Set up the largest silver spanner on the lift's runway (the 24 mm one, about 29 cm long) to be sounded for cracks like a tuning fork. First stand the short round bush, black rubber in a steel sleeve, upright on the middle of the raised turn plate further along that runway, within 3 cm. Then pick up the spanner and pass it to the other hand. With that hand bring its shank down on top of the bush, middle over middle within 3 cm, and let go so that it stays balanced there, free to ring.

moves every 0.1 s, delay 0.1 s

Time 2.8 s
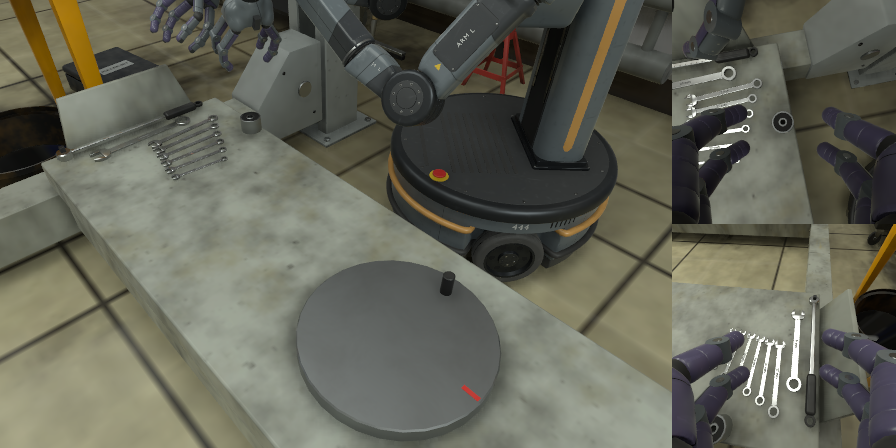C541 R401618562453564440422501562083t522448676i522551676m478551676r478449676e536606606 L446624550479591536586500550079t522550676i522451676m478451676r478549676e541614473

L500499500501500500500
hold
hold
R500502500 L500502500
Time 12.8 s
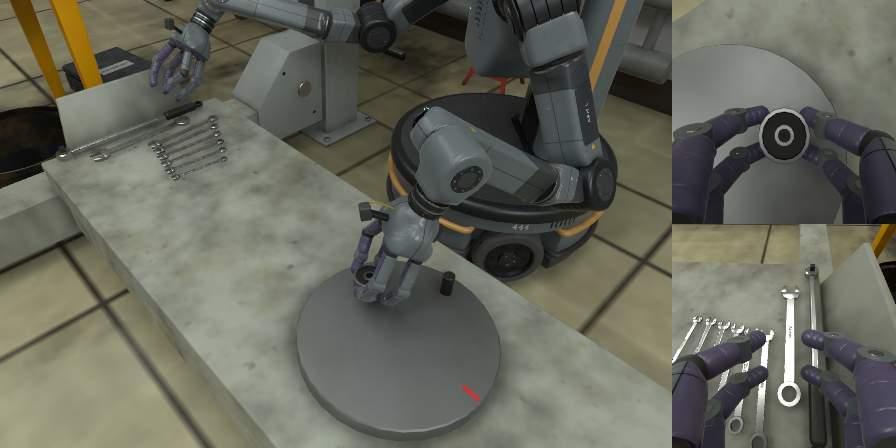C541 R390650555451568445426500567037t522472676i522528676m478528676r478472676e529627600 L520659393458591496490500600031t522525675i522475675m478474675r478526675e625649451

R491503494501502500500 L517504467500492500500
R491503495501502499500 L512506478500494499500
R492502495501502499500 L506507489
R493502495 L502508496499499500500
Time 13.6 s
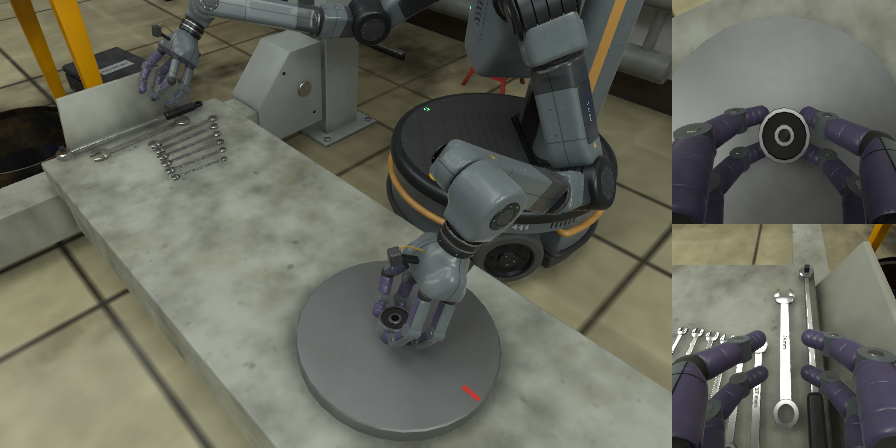C541 R384653551449569449429500570037t522472676i522528676m478528676r478472676e524619596 L528663376459591490477500597031t522525675i522475675m478474675r478526675e625649451

hold
R500500500t500494500i500506500m500506500r500494500 Lt500490497i500514496m500515495r500485495
Lt500501500i500501500m500501500r500499500
Lt500501500i500499500m500499500r500501500
Lt500502500i500498500m500498500r500502500
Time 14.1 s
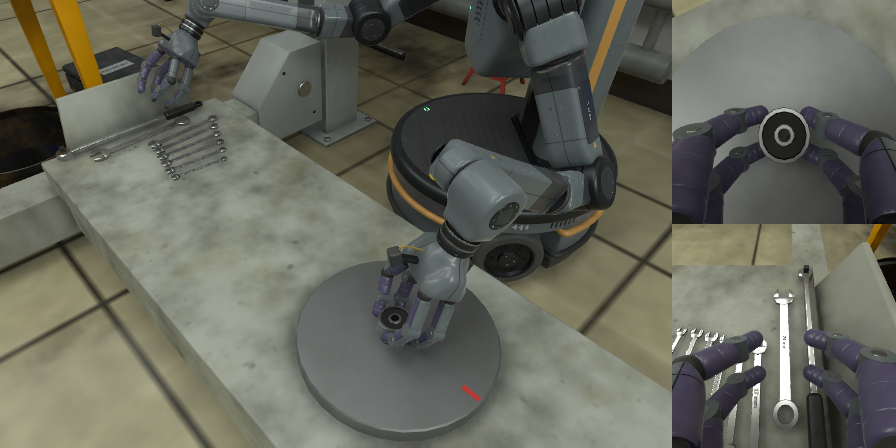C541 R384653551449569449429500571046t522468676i522532676m478532676r478468676e524620596 L528663376459591490477500597033t522526675i522473675m478473675r478527675e625649451

Lt500503500i500498500m500497500r500503500
Lt500507500i500493500m500493500r500507500
Lt500508500i500492500m500492501r500509501
Lm500491501r500509501
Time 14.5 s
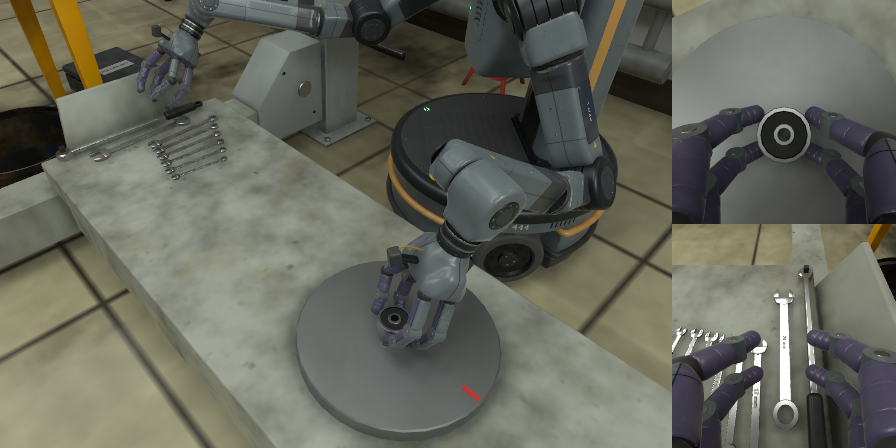C541 R384653551449569449429500571049t522466676i522534676m478534676r478466676e524620596 L528663376459591490477500597049t522534675i522466676m478467675r478533675e625649451

Li500497500m500492501r500508501
Lr500506501
R500501499 Lm500495501
R501503499500501498500
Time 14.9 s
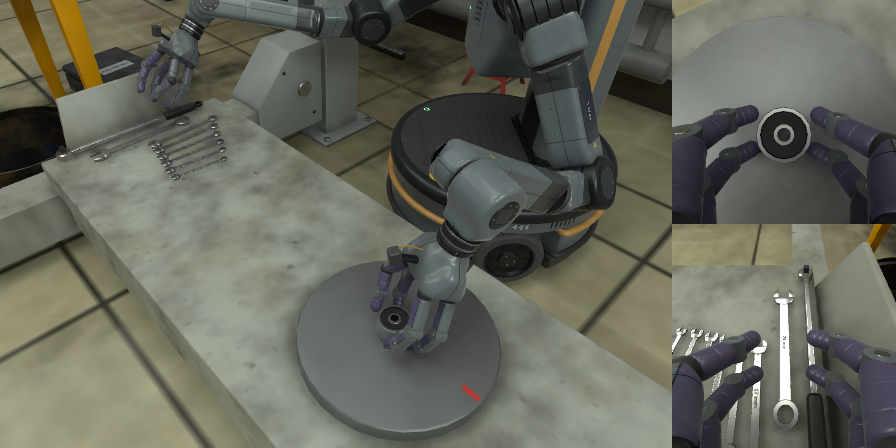C541 R384653551449569449429500571049t522466676i522534676m478534676r478466676e524620596 L528663376459591490477500597054t522537675i522463676m478462675r478538675e625649451

R503508497501502496500 Lm500498501r500503501
R505512495501503494500 Lr500502501
R507516493501503492500 L500501500m500499501
R508519492501504491500 L500498500t500500501r500501501
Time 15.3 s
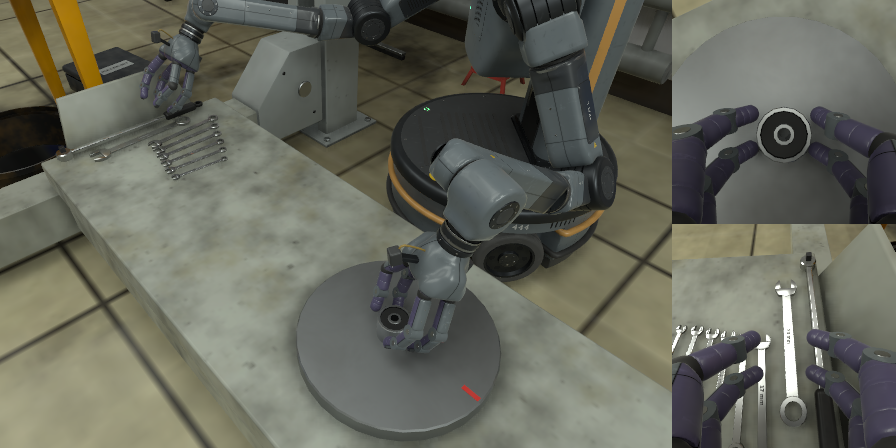C541 R386657550453573451432505573049t522466676i522534676m478534676r478466676e524619594 L528663376459591490477500597054t522537675i522463676m478461676r478539676e625649451

R507520493501504491500 L500493501m500500501r500500501
R506519494500504492500 L500485501m500502500r500498500
R504516496500503495500 L501476500m500503499r500497499
R503513498501501497500 L503470500e499493485
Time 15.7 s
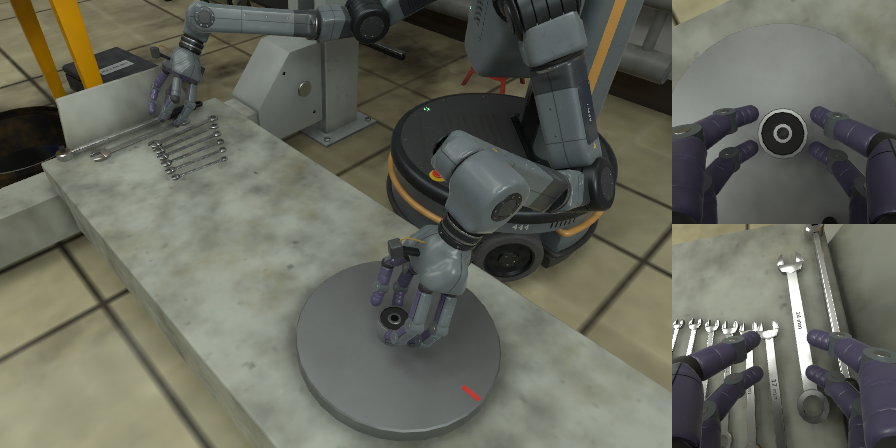C541 R389667546460579454437513577049t522466676i522534676m478534676r478466676e523616590 L528657377459591490477500597054t522537676i522463676m478462676r478538676e624649448

R501510499 L503468501e507487480
R500507499 L504470500e512483478
R501508500 L503476501e512484482
R501508500 L502484501e509488488
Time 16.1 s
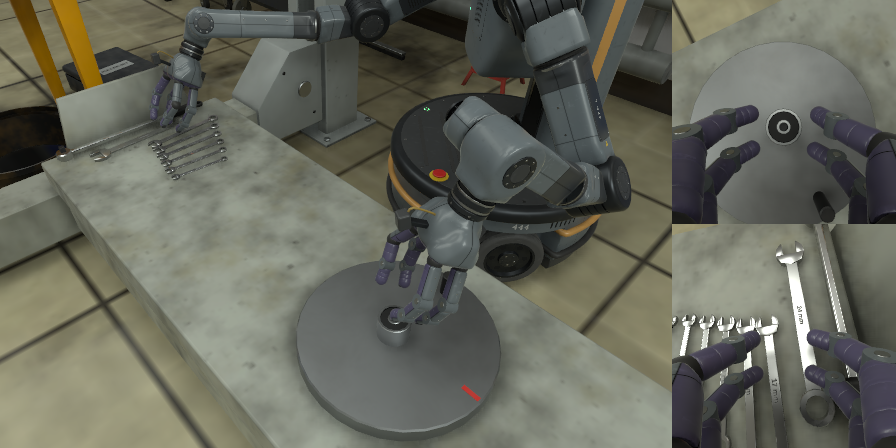C541 R389669546460580455438512577049t522466676i522534676m478533675r478466676e522615590 L530644377459591490477500597054t522537676i522463676m478463676r478537676e628642440

R501509500m500502501 L501492500e505493493
L500497500
hold
Rm500504502
hold
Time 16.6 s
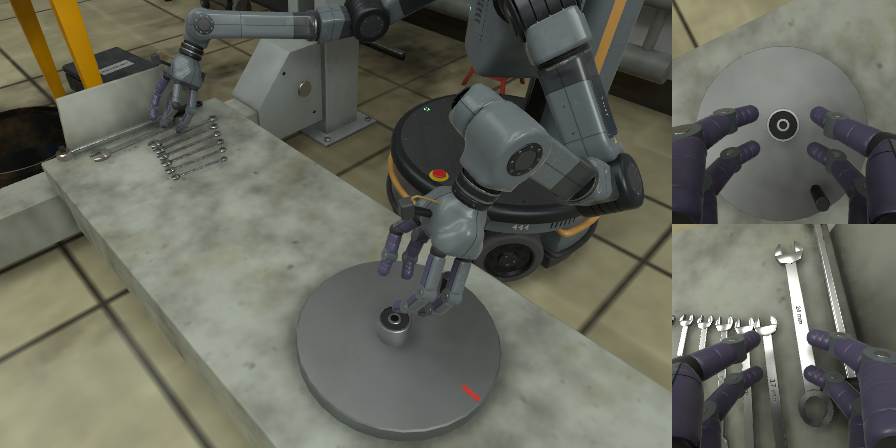C541 R389669546460580456438511577049t522466676i522534676m478532675r478466676e522615590 L530642377459591491477500597054t522537676i522463676m478463676r478537676e630640438

R503508500m500505503
R504507502m500506503
R508507506499500498500
R513507512501500496500
R518507518502500495500m500505502
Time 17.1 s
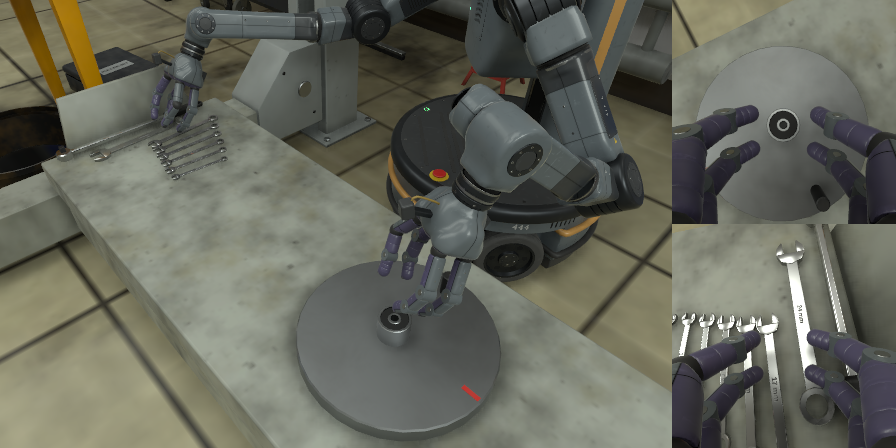C541 R391669548461581456437511577049t522466676i522534676m478533676r478466676e524619591 L530642377459591491477500597054t522537676i522463676m478463676r478537676e630640438

R522507523503499494500
R526507526504499492500
R528507527504499492500m500505501
R529507528504499492500
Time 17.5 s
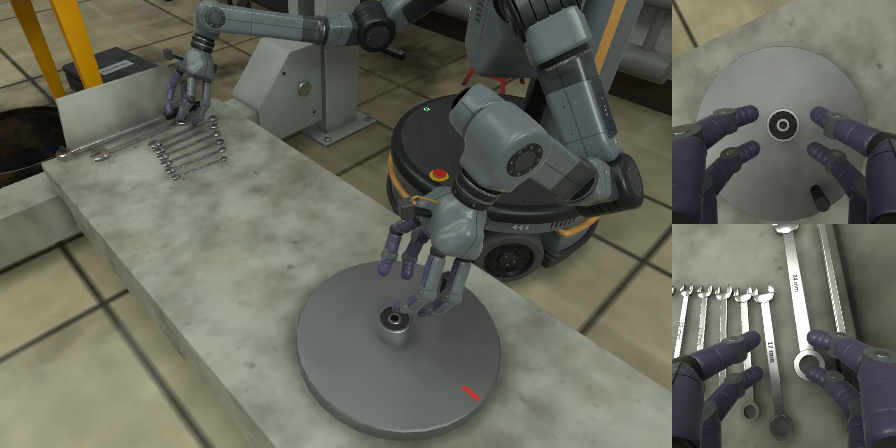C541 R399669556466585460437511577049t522466676i522534676m478534677r478466676e528625596 L530642377459591491477500597054t522537676i522463676m478463676r478537676e630640438

R527502528504499492500m500499499
R527501527505499492500m500498499e508509516
R527501526505499493500m500497499
R525501525505499493500
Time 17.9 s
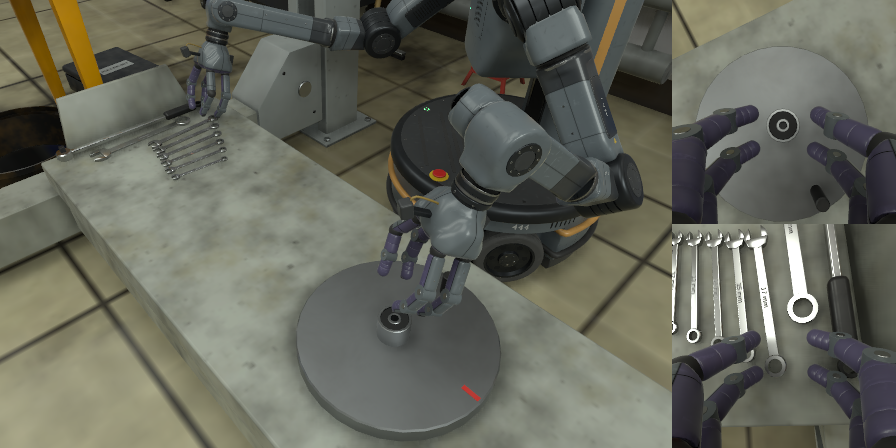C541 R413671570477591467438512577049t522466676i522534676m478536677r478466676e534633604 L530642377459591491477500597054t522537676i522463676m478463676r478537676e630641438

R522500522504499494500
R518499519503499495500
R513496514502499496500
R509494511503499497500
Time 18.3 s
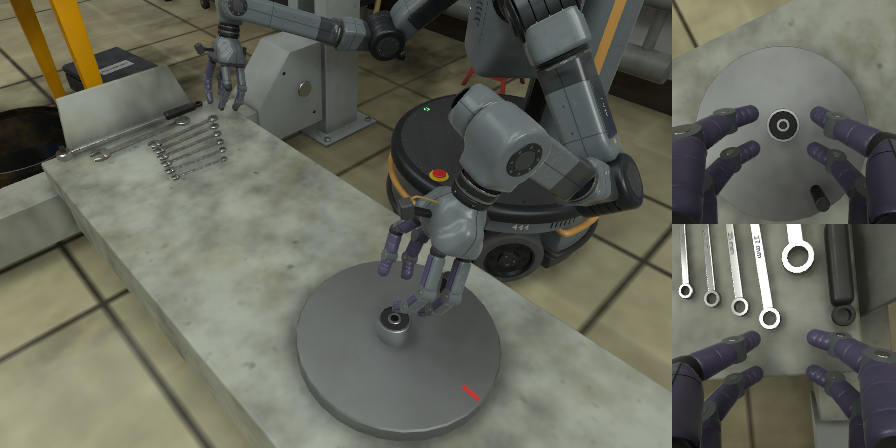C541 R422671579484594472438513577049t522466676i522534676m478535676r478466676e537636608 L530642377459591491477500597054t522537676i522463676m478463676r478537676e630641438

R506493510504498497500
R504494513507497496500
R504496517510495496500
R504499519512494496500
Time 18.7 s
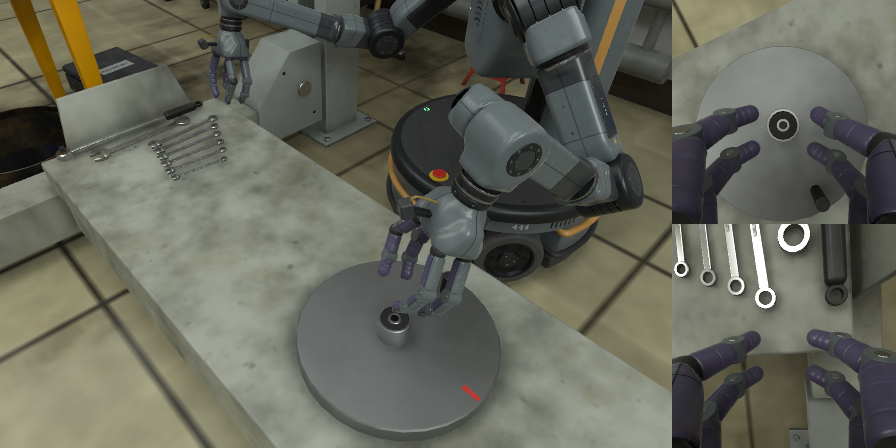C541 R425668584488597477436510576049t522466676i522534676m478535676r478466676e536634609 L530642377459591491477500597054t522537676i522463676m478463676r478537676e630641438

R504501519512495495500
R503501516510496496500
R502501511507497497500
R501501507504498498500
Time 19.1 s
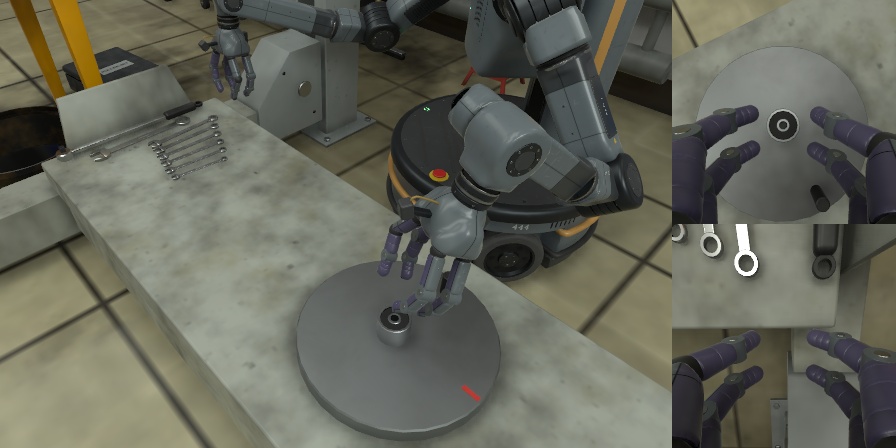C541 R427669593496600495430501572049t522466676i522534676m478535676r478466676e532630612 L530642377459591491477500597054t522537676i522463676m478463676r478537676e630641438

hold
hold
hold
R497498496499501502500t500505500i500495500m500494500r500505500
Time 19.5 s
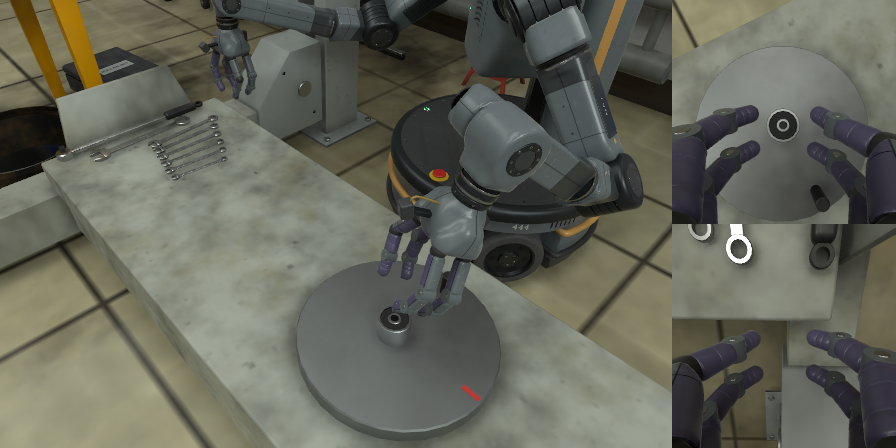C541 R427669594497600497429500571049t522466676i522534676m478535676r478466676e532629612 L530642377459591491477500597054t522537676i522463676m478463676r478537676e630641438

R492496491497502503500
R484494483495503505500t500501500i500499500m500498500r500501500
R477492477494505508500t500504499i500492498m500492498r500508498
R471492471492506510500t500500501i500499500m500499500r500501500
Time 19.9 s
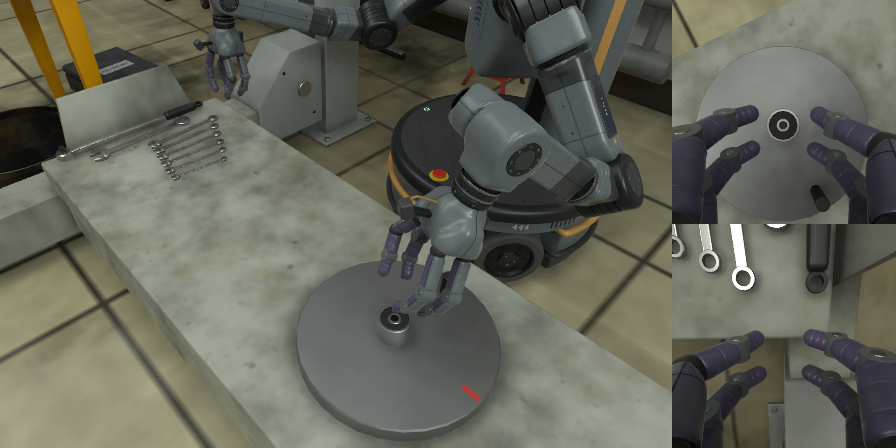C541 R421667588491599492432500573042t522470676i522530676m478530676r478470676e531628610 L530642377459591491477500597054t522537676i522463676m478463676r478537676e630641438

R467493467491507512500t500504500i500495499m500494499r500505499
R465496465491507514500t500499501i500502501m500502501r500498501
R464498464491507515500
R464500464491507515500t500499500
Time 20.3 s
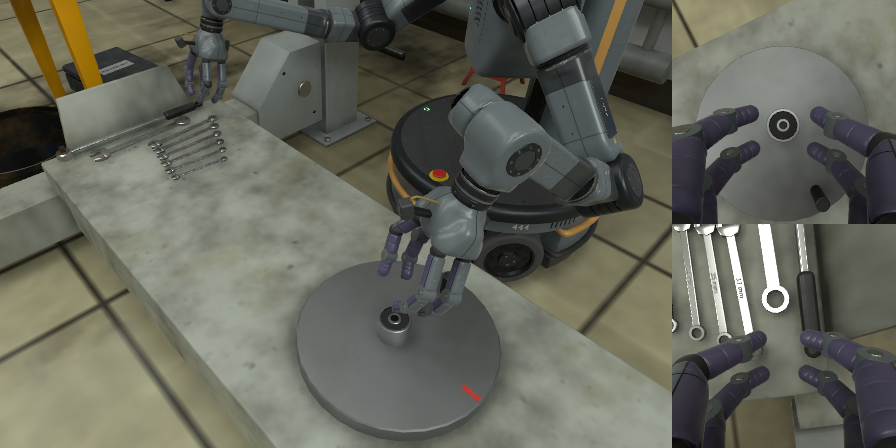C541 R406664573472594481440499580036t522472676i522527676m478526676r478473676e528626603 L530642377459591491477500597054t522537676i522463676m478463676r478537676e630641438

R464500464491508515500
R464500464491508515500
R466501465491507514500
R470505470493505512500
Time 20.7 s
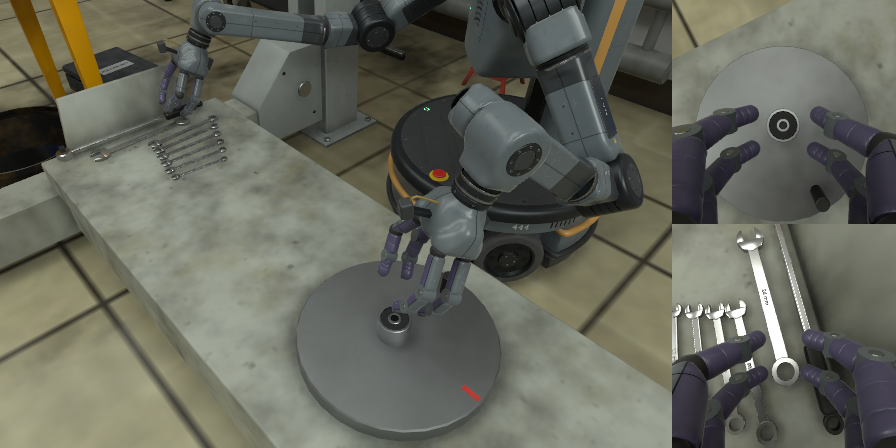C541 R389664557452583473450499587038t522472676i522529676m478528676r478471676e527623594 L530642377459591491477500597054t522537676i522463676m478463676r478537676e630641438

R475509477495504509500
R482511484497503506500
R489513491
R495512496499500502500
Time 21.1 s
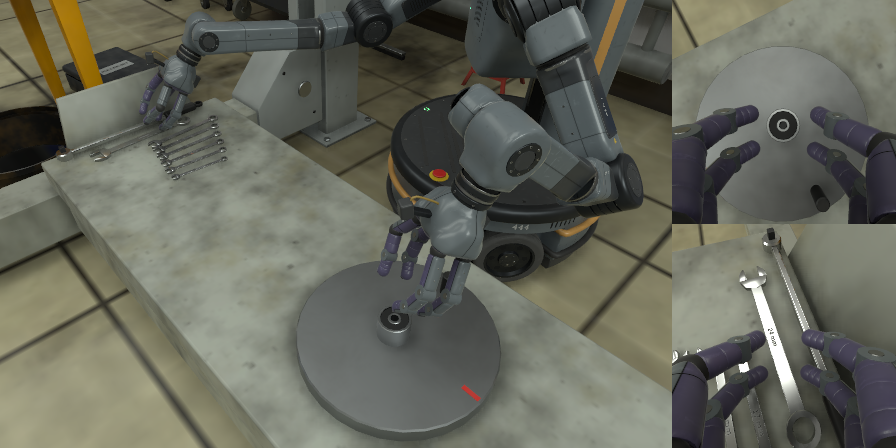C541 R379668548442576471455500589038t522472676i522529676m478528676r478471676e524617587 L530642377459591491477500597054t522537676i522463676m478463676r478537676e630641438

R498509498
R499507499
R500505500
Rm500502500
